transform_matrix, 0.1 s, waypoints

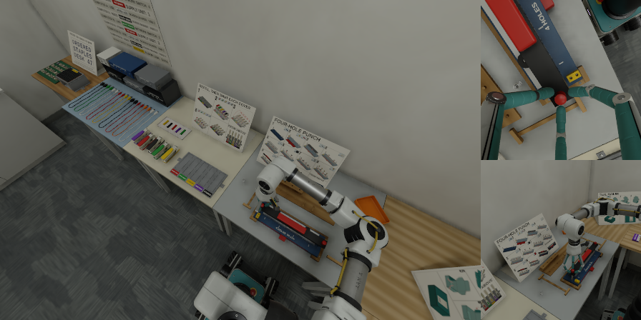R 421 120 113, 0 0 -100, -49 87 0, 25, tips 0 -18 200, 17 10 200, -17 10 200. Base. Camera 92 34 1045, 45 29 -85, 54 -84 0
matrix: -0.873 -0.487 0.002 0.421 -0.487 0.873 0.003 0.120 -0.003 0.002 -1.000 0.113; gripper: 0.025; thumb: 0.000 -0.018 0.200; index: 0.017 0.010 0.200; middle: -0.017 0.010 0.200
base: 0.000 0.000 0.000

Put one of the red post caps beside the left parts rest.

matrix: -0.875 -0.483 0.002 0.421 -0.483 0.875 0.003 0.121 -0.003 0.001 -1.000 0.113; gripper: 0.000; thumb: 0.000 -0.003 0.196; index: -0.001 -0.001 0.194; middle: 0.001 -0.001 0.194
base: 0.001 0.000 0.000
